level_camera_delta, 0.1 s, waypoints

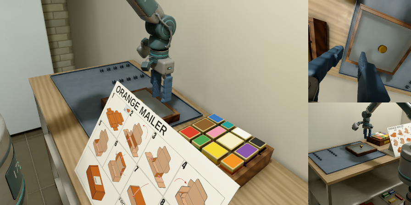R 30 442 801, 1 100 0, -57 1 82, 44. Base. Camera 565, 2 51 86, 100 -4 0

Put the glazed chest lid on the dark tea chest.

R445502546500499500500 B500500500
